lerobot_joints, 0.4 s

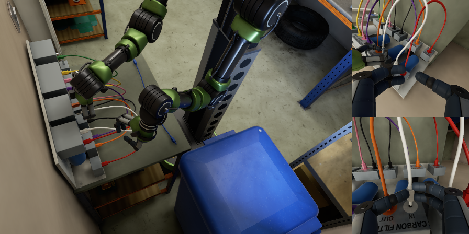R joints -36 46 51 -35 -111 -63, 625 109 242, 10 8 -99, -5 100 7, 4, tips 0 -10 126, 12 11 130, -12 12 131. L joints 15 7 122 -6 -111 -84, 538 277 301, 47 -45 -76, -16 81 -57, 17, tips 0 18 130, 12 -16 130, -12 -17 131. Torso joints 754. Base. Camera 640 678 1084, -33 -42 -84, -89 43 14
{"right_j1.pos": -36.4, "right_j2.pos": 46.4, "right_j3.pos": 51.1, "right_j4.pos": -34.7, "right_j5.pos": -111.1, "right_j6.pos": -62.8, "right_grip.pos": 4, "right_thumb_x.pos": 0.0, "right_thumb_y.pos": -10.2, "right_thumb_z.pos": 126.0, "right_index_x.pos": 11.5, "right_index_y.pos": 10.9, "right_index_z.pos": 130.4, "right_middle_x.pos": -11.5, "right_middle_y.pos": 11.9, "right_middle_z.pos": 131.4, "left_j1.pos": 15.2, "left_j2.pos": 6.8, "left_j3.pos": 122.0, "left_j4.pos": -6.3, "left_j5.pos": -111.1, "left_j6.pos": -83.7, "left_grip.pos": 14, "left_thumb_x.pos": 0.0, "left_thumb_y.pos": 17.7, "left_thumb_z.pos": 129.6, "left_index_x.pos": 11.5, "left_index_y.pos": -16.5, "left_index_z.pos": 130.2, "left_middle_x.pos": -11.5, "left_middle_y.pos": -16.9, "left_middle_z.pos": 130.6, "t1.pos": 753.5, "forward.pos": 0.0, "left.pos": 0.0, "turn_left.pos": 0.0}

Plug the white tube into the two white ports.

{"right_j1.pos": -35.8, "right_j2.pos": 51.3, "right_j3.pos": 41.1, "right_j4.pos": -34.4, "right_j5.pos": -108.4, "right_j6.pos": -61.7, "right_grip.pos": 0, "right_thumb_x.pos": 0.0, "right_thumb_y.pos": 3.9, "right_thumb_z.pos": 116.9, "right_index_x.pos": 11.5, "right_index_y.pos": -3.0, "right_index_z.pos": 121.5, "right_middle_x.pos": -11.5, "right_middle_y.pos": -3.9, "right_middle_z.pos": 122.1, "left_j1.pos": 15.2, "left_j2.pos": 6.8, "left_j3.pos": 122.0, "left_j4.pos": -6.3, "left_j5.pos": -111.2, "left_j6.pos": -83.7, "left_grip.pos": 13, "left_thumb_x.pos": 0.0, "left_thumb_y.pos": 17.8, "left_thumb_z.pos": 129.8, "left_index_x.pos": 11.5, "left_index_y.pos": -16.4, "left_index_z.pos": 130.3, "left_middle_x.pos": -11.5, "left_middle_y.pos": -17.2, "left_middle_z.pos": 130.6, "t1.pos": 753.5, "forward.pos": 0.2, "left.pos": 0.0, "turn_left.pos": 0.0}
